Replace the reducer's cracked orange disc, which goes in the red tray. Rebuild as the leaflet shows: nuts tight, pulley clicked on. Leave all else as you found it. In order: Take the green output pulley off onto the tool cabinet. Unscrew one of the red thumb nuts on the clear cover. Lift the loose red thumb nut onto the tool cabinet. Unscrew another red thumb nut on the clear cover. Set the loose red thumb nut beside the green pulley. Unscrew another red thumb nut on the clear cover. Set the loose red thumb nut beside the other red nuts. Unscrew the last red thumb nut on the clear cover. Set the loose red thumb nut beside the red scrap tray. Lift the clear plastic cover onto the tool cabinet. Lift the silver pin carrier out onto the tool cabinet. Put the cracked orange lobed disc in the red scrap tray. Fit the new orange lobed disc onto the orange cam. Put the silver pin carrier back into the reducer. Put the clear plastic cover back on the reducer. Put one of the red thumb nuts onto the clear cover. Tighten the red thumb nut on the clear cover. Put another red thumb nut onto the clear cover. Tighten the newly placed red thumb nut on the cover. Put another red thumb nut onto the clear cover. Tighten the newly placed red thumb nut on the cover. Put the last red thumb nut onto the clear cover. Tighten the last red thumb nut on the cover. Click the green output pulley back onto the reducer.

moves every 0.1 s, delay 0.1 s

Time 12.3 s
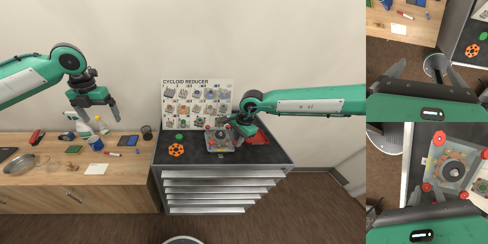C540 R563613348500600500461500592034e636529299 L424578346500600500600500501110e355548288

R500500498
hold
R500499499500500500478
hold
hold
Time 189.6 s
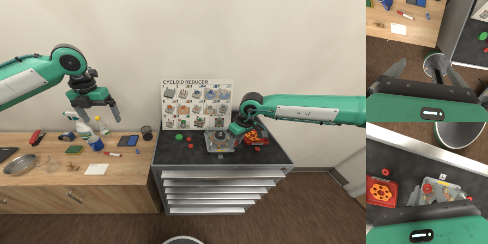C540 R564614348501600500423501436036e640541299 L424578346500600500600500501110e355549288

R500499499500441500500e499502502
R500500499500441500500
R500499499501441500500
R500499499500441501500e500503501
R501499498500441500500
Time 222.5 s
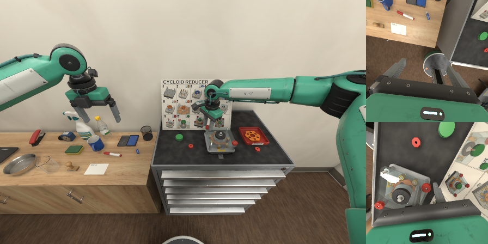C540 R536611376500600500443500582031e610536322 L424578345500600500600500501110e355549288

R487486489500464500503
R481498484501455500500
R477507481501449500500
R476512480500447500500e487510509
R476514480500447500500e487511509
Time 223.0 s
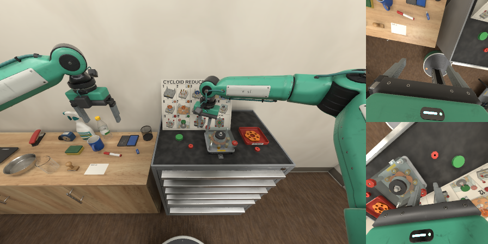C540 R527609369500600500402500518034e606538325 L424578345500600500600500501110e355549288

R477516480501447501500e487513509
R479519481501447501500e486514509
R482522484501447501500e488516508
R486524487501450501500
R492521492500464500500
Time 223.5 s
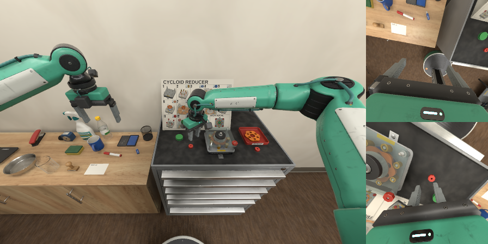C540 R515620360500600500432500426034e600546329 L424578345500600500600500501110e355549288

R497517496500479500500
R500510499500490501500
hold
R502499499
hold
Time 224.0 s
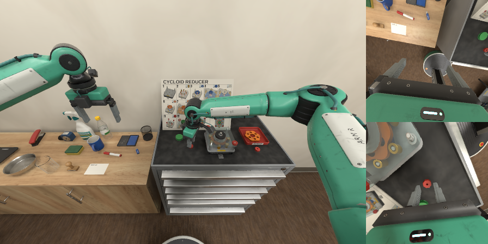C540 R513626359500600500456500410034e599549330 L424578345500600500600500501110e355549288

hold
R501506498500501500500
R501512498500502500500
R501512498
R501510499
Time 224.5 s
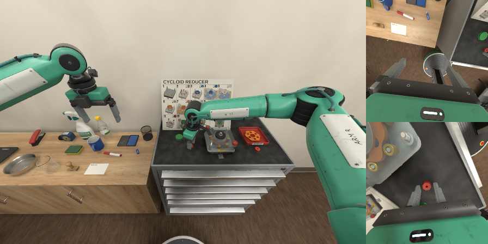C540 R514630358500600500455500411034e598552330 L424578345500600500600500501110e355549288

R501506499
R501502499
R501500499
R501500499500500500478
hold
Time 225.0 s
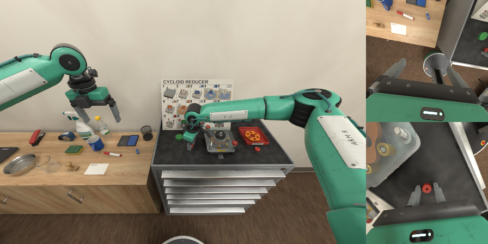C540 R514632358500600500455500411024e598553331 L424578345500600500600500501110e355549288

hold
hold
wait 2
R503489498501489500500
R506479497501476500500
R511473495501463500500e509487495
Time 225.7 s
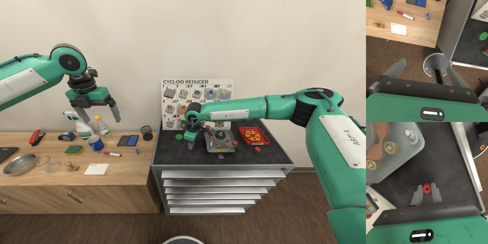C540 R515628358500600500471500404023e600551330 L424578345500600500600500501110e355549288

R516473492501452500500e515487492
R519473491500448500500e520490490
R521474490500447500500e521493489
R522474490501447500500e521493488
R522475490501447499500e520494488
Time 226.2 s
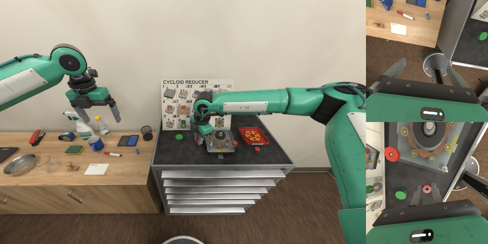C540 R524614353500600501562501421023e611545324 L424579345500600500600500501110e355549288

R522477490500447499500e519495488
R522479489500448500500e520497487
R522486489500453500500e518501488
R520495491500459500500e515504490
R512506494500472499500
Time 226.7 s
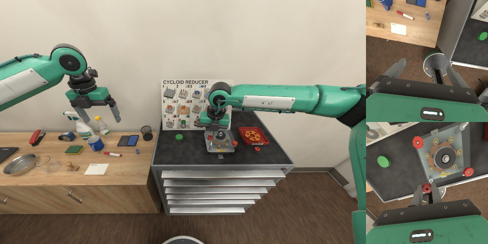C540 R535605348500600500600500501023e622544317 L424578346500600500600500501110e355549288

R505512498500484500500
R500509499500493500500
R500502499
hold
hold
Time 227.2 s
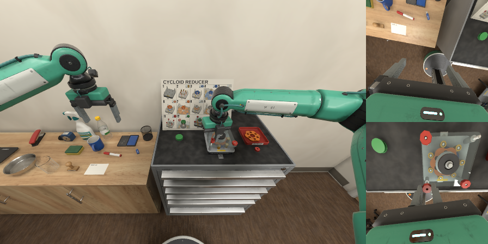C540 R536609348500600500599500516023e623546316 L424579345500600500600500501110e355549288

hold
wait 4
R500500499
hold
hold
hold
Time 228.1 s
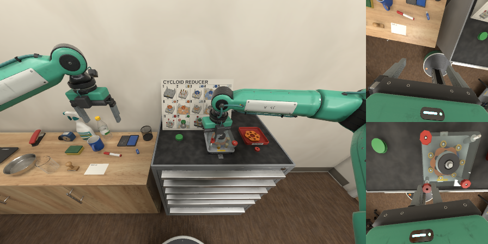C540 R536609348500600500599500515023e623546317 L424578346500600500600500501110e355549288

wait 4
R501500499
R501502499
R501504499
R501504499
R500505499
R500505499
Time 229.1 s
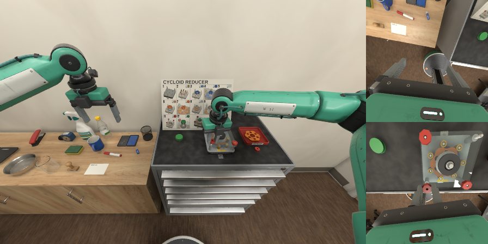C540 R536611348500600500599500515023e623547317 L424578346500600500600500501110e355549288

R501505499
R501504499
hold
hold
R501500498500524500500
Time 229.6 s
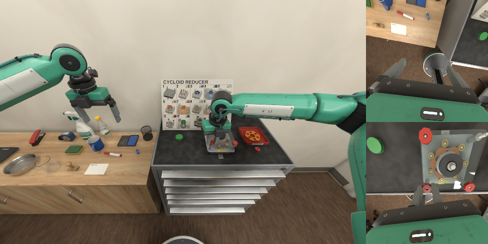C540 R536613348500600500599500515023e623548317 L424579345500600500600500501110e355549288

R501500498500550500500e500498500
R501500498500559500500
R501500498499559500500e497496501
R501500498499559500500
R501500498499559500500
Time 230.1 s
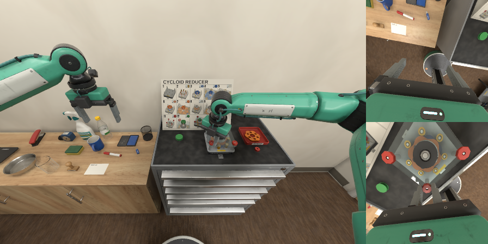C540 R536613348500600500564500423023e622546317 L424578345500600500600500501110e355549288

R501500498499559500500e497495501
R501500498499559500500
R501500498499560500500
R501500498499560501500e499497500
R501500498499559501500
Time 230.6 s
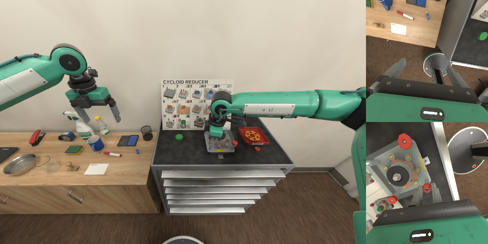C540 R536613348500600501468501405023e622544317 L424578345500600500600500501110e355549288

R501500499499559500500
R501500499499559500500e497495501
R501500499499559501500
R501500499499559501500
R501500499499560501500e498495500
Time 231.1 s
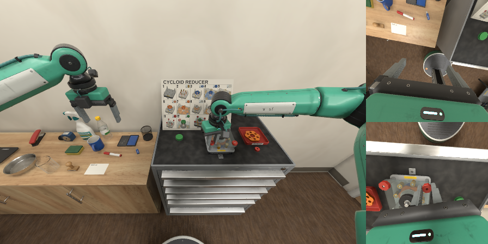C540 R536613348501600501400501498023e621541317 L424579346500600500600500501110e355549288

R501500499499560501500
R501500499499559501500
R501500499499559501500e497494500
R501500499499557500500
R501500499499548500500
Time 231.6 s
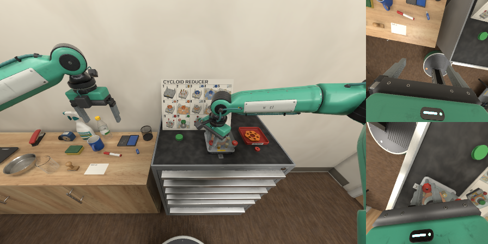C540 R536613348500600501455500589023e620537316 L424578346500600500600500501110e355549288

R501500499499536500500
R501500498499521500500
R501500498500508500513
R501500498500502500500
hold
